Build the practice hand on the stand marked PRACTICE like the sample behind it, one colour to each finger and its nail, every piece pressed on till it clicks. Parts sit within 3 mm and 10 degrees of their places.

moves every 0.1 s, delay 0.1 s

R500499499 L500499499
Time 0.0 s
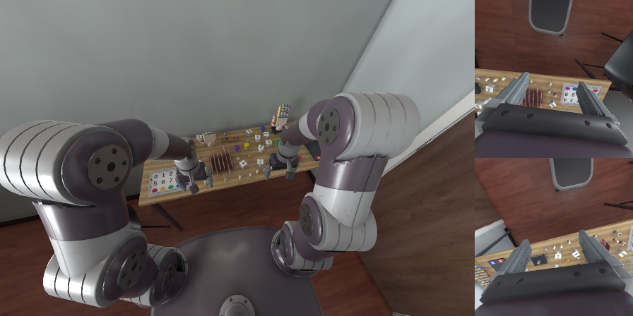C552 R542645341500600501401500485094e541537294 L460646328501600500401501485094e451537279

B503499502
B511496507
B522491515
B533487522
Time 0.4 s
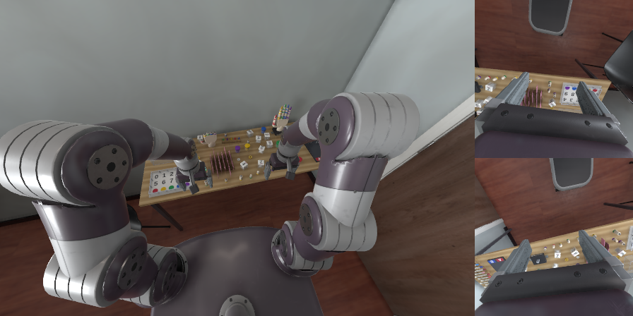C552 R542644342500600501401500485094e542537296 L460645328501600500401501485094e452537282

B542483529
B551480534
B557478539
B562477541
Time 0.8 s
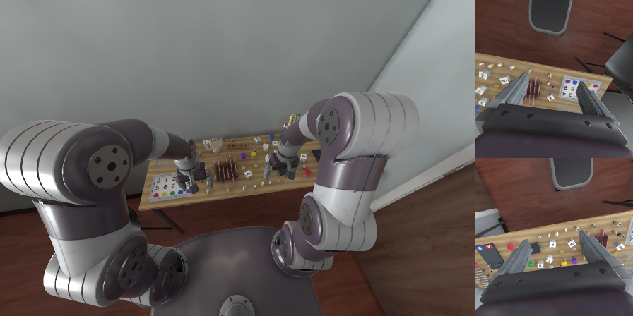C552 R542644341500600501401500485094e541537291 L460645328501600500401501485094e451537278

B564476543
B564476543
B562477542
B558479539
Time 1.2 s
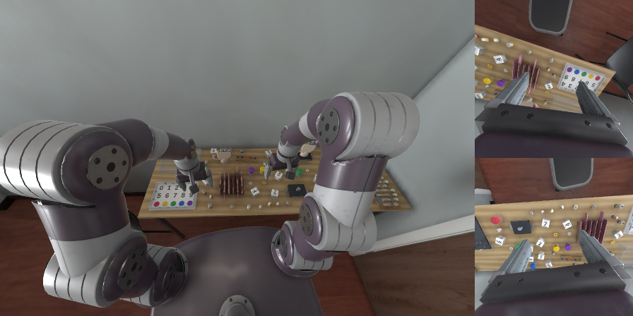C552 R542645341500600500401500485094e541537293 L460646327501600500401501485094e451537279

B551481535
B543483530
B534486523
L499499496 B524490516
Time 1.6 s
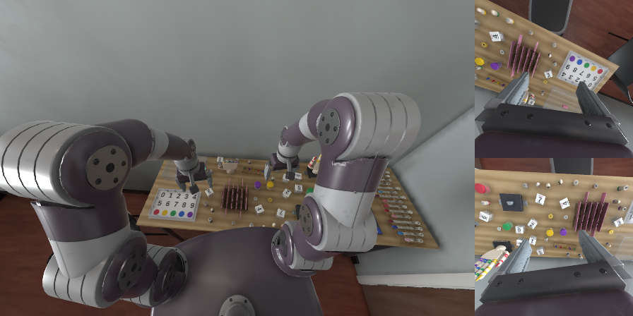C552 R542645340500600500401500485094e541537292 L460646327501600500401501485094e451537278

B512495508
hold
hold
hold
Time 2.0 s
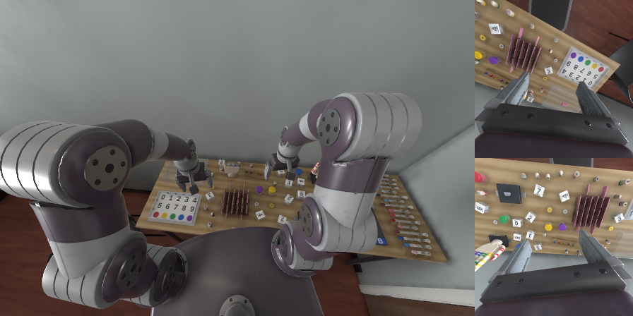C552 R542644340500600501401500485094e541537293 L460645327501600500401501485094e451537279

hold
hold
hold
hold
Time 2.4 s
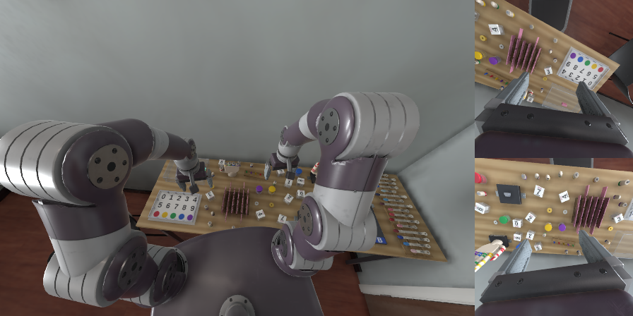C552 R542645341500600500401500485094e541537293 L460646327501600500401501485094e451537279

hold
R499500499500501500460
R494504505500504500460
R487509512500509500465
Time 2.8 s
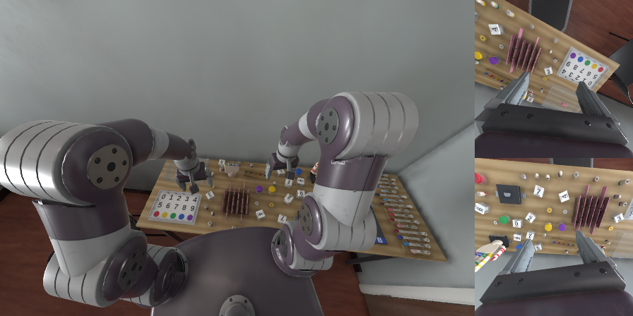C552 R541645342500600500401500487054e541537296 L460646328501600500401501485094e451537280

R478517522500518500500
R471523530500526500500
R466527535501532500500
R464528536501535500500
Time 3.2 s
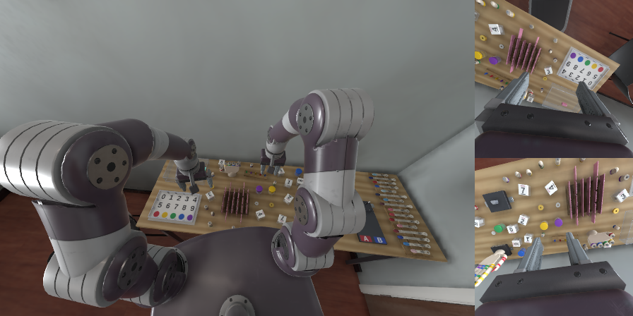C552 R530654353500600500402501521048e536544309 L460646328501600500401501485094e451537279

R463529536501537500500
R464529535501537500500
R464528535502538500500
R464528535502538501500
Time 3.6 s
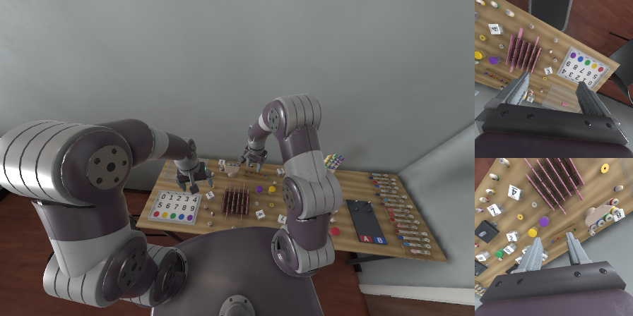C552 R516666368501600499426501568048e527558324 L460646327501600500401501485094e452537279

R463529534502537501500
R462529534501536501500
R462528534501534500500
R464526531502531500500
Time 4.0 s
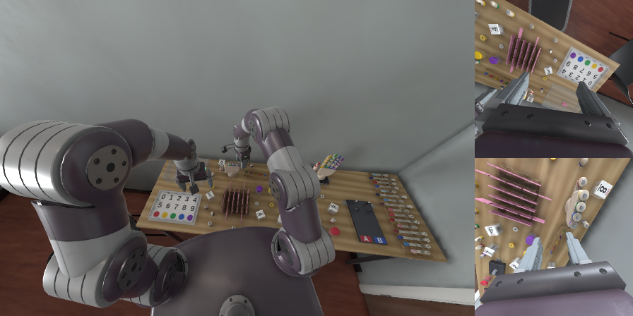C552 R500678382501600499469501595048e517575335 L460646327501600500401501485094e452537279

R471520524502523501500
R480513516502514501500
R490506508501507501500
hold
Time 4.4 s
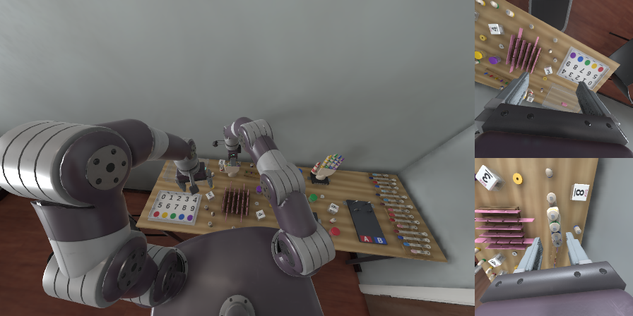C552 R491685390500600499493501600048e513587339 L460646327501600500401501485094e452537279

hold
hold
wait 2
R501498499
hold
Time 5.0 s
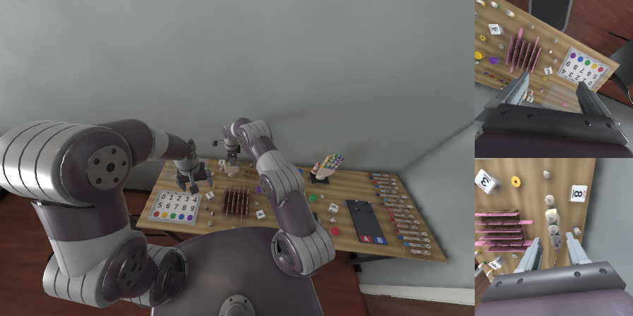C552 R491685390500600500493500600048e513587339 L460646327501600500401501485094e452537279

hold
hold
R499500499
R499503499
R498510499500501500500
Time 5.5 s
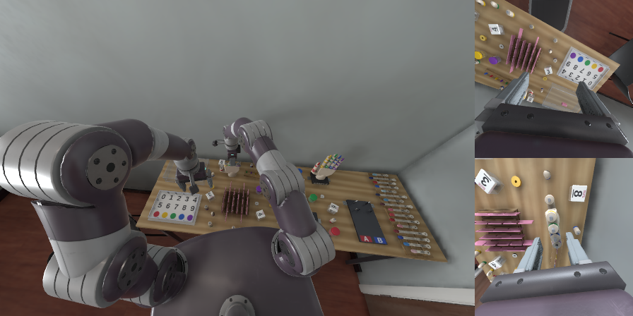C552 R491685390500600500493500600048e513587339 L460646327501600500401501485094e452537279

R498517500
R499525500
R500531499
R501528498
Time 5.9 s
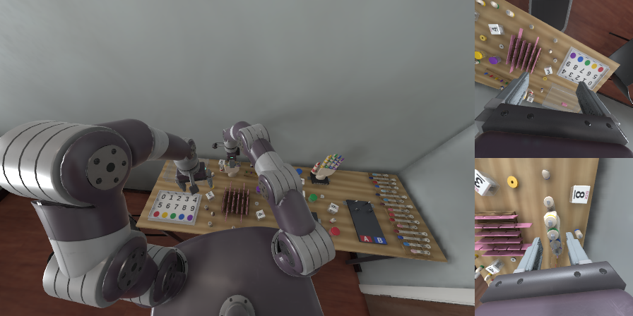C552 R490692390500600499494501600048e512592340 L460646327501600500401501485094e452537279

R501520498501500500500
R501510499
R500504499
hold
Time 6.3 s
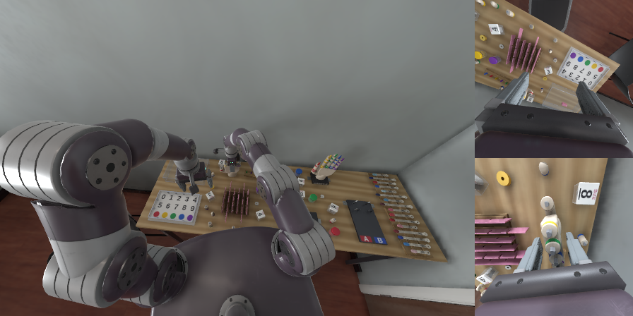C552 R490701390500600500494500600048e511599341 L460646327501600500401501485094e452537279

hold
R500499499500500500460
R500499499500500500460
R500499499500500500469
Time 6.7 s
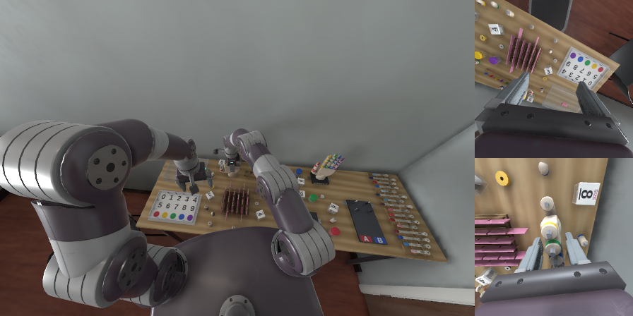C552 R490702390500600500494500600031e511600341 L460646327501600500401501485094e452537279

hold
hold
hold
R501488499
R501475499
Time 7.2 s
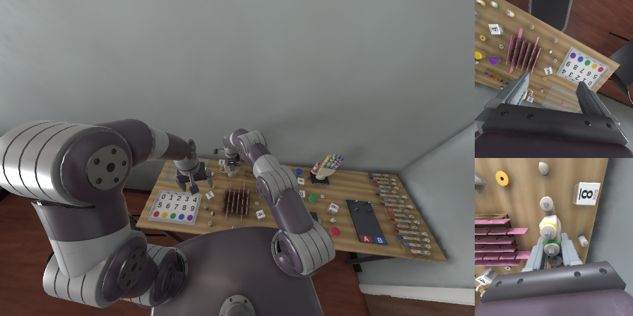C552 R490701390500600500494500600030e511600341 L460646327501600500401501485094e452537279

R500456498
R499442495
R500433490
R501431484
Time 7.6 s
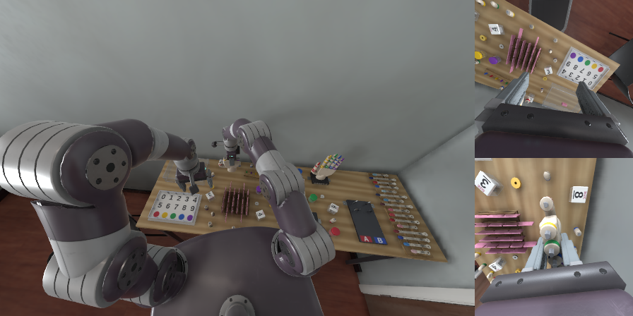C552 R490679388500600501494499600030e513581336 L460646327501600500401501485094e452537279

R504433476
R508437469
R517446460
R525455453499501500500
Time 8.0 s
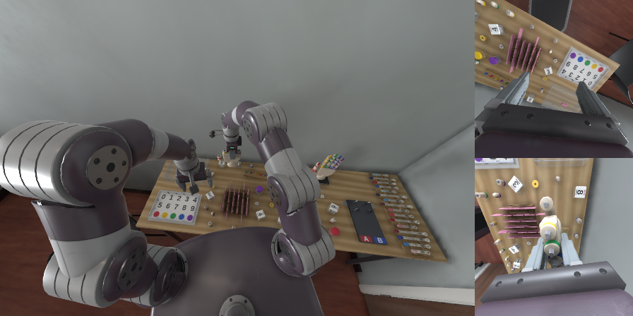C552 R493656378500600501494499600030e516564327 L460646327501600500401501485094e452537279

R536471450499502500500
R544486450499503500500
R550501452499503499500
R554510456499503499500
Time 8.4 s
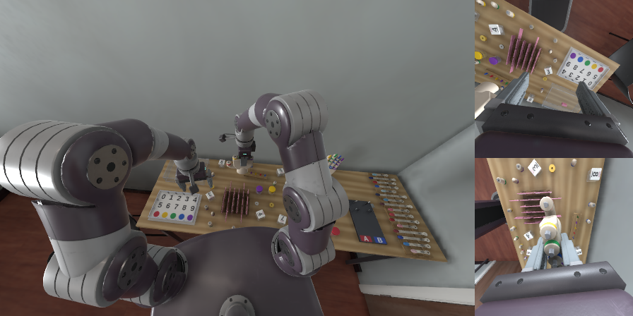C552 R510648357499600501497499600030e528544308 L460646327501600500401501485094e451537280

R556518461499503499500
R556523464499504499500
R556526467499504499500
R557528470499504500500e526505508
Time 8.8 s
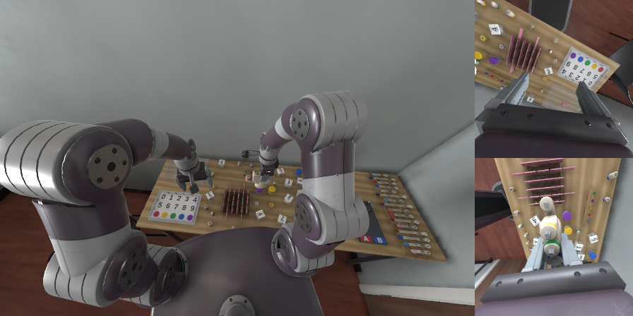C552 R530656344499600500502500600030e535542303 L460646328501600500401501485094e451537279

R557529472500503499500e529509513
R557530473500503499500e534513515
R558531474500503499500e539518514
R558530476500504499500e545521512
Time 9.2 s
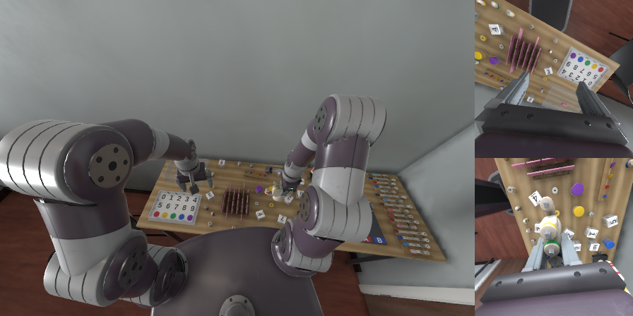C552 R557670332499600500507500600030e552548309 L460646327501600500401501485094e451537280

R559529477500503499500e549523509
R559528477500503499500
R558525477
R554521479
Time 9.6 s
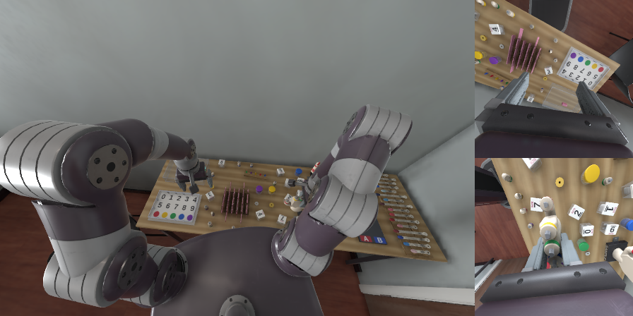C552 R581682323499600500511500599030e572557310 L460646328501600500401501485094e451537279

R543515483
R531510487
R517504493
hold
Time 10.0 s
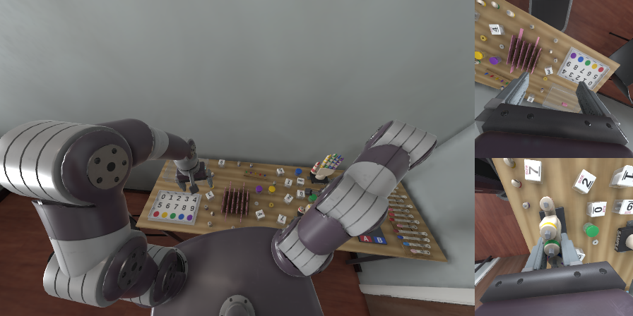C552 R594687318499600500511500599030e582562307 L459646328501600500401501485094e451537280

hold
hold
hold
hold
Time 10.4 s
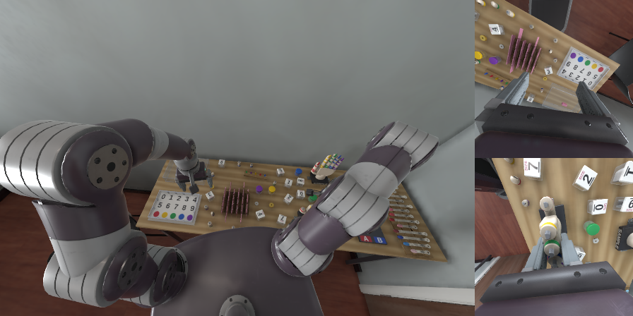C552 R595687318500600500511500599030e583562307 L460646328501600500401501485094e451537279

R500500498
R501501498500499500500
R501505499
R500509499
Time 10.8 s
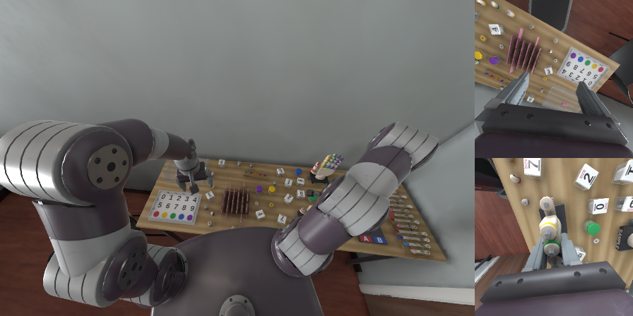C552 R596688318500600500510500599030e584563307 L460646328501600500401501485094e451537280

R499512499
R499511499
R499506499
hold
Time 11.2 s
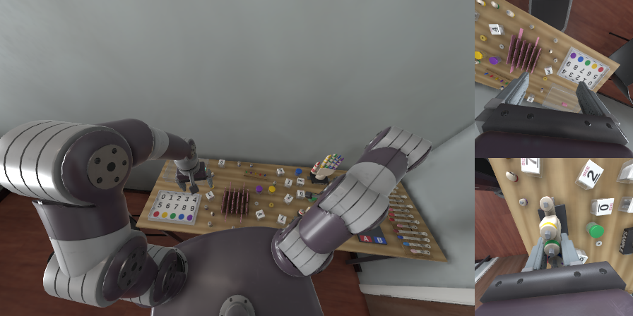C552 R596693318500600500510500599030e586568309 L460646328501600500401501485094e451537279

hold
hold
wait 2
R498498499
hold
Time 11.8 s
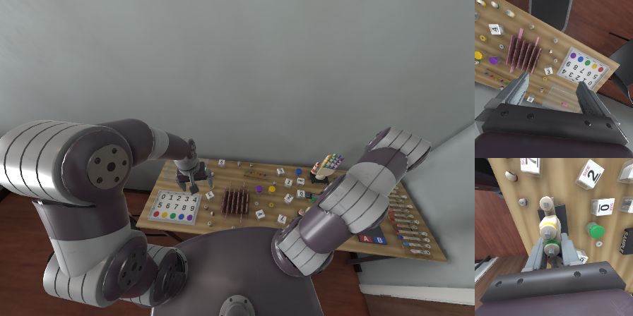C552 R596693318500600500510500599030e586568309 L460646328501600500401501485094e451537279

hold
hold
R499504499
R499510499
R499512499
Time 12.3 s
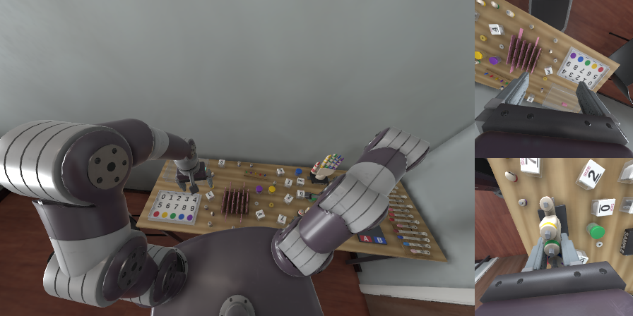C552 R596695318500600500510500599030e587570310 L460646328501600500401501485094e451537280

R499511499
R499508499
R499509499
hold
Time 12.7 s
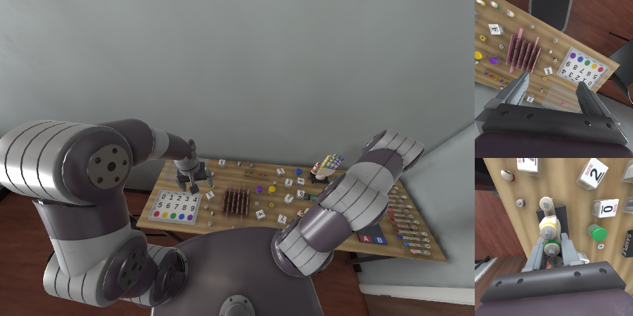C552 R597697318500600500510500599030e589572311 L460646328501600500401501485094e452537280

R499509498
hold
hold
R500504498
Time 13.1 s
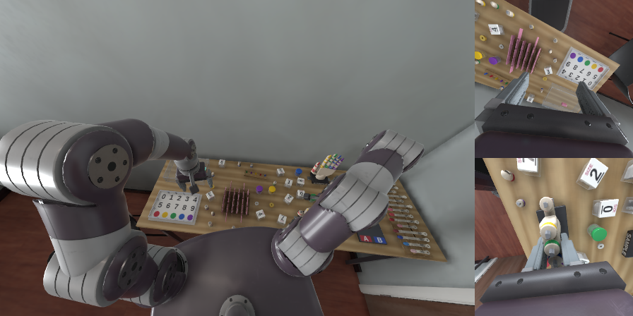C552 R596697319500600500510500599030e589572311 L460646328501600500401501485094e452537280

R500501498500500501518
R500500498
hold
hold
